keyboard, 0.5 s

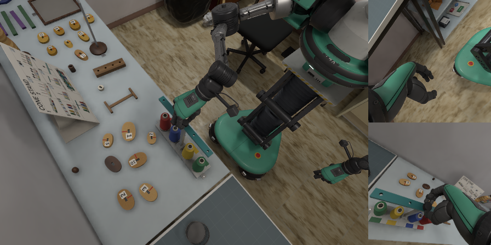R 52 642 290, 0 100 0, -90 0 -43, 16, tips 13 32 124, 27 62 125, 10 64 125, -10 40 59, -21 39 54. L 763 982 193, 30 94 14, 86 -33 38, 30, tips 15 -24 124, 24 -69 125, 7 -69 126, -10 -40 66, -22 -39 59. Base. Camera 1698, 7 91 41, 100 -7 0

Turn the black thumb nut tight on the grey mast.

R> e19 x16 thumb 1 -5 3 index 0 5 3 middle 0 2 1 ring -1 2 -1 little 0 1 -1
